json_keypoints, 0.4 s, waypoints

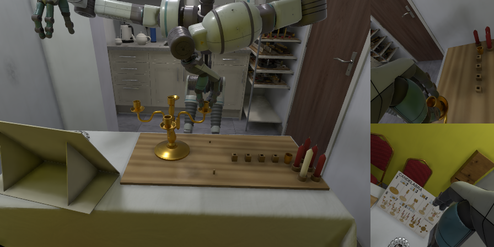R 605 -509 484, 0 0 -100, 100 0 0, 119, tips 21 -14 152, 30 130 154, 6 130 155. L 601 50 241, 0 -4 -100, 72 -69 3, 17, tips 22 -38 153, 34 -76 154, 9 -74 154. Base. Camera 1419 96 565, -88 -14 -46, -16 99 1
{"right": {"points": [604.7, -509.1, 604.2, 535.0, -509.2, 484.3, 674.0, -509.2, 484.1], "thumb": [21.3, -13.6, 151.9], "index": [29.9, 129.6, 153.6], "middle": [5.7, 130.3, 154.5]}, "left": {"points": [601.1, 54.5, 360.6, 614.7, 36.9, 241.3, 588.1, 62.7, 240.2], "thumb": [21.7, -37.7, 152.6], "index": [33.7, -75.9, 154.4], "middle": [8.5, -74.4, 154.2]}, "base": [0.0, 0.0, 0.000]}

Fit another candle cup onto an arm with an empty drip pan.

{"right": {"points": [604.8, -509.2, 604.2, 535.1, -509.3, 484.3, 674.1, -509.2, 484.1], "index": [30.0, 129.5, 153.6], "middle": [5.7, 130.2, 154.5]}, "left": {"points": [602.1, 54.1, 358.6, 611.9, 42.8, 239.0, 594.7, 58.7, 238.4], "thumb": [21.1, -41.7, 151.6], "index": [32.8, -73.3, 153.9], "middle": [8.0, -72.5, 153.8]}, "base": [0.0, -0.1, 0.000]}
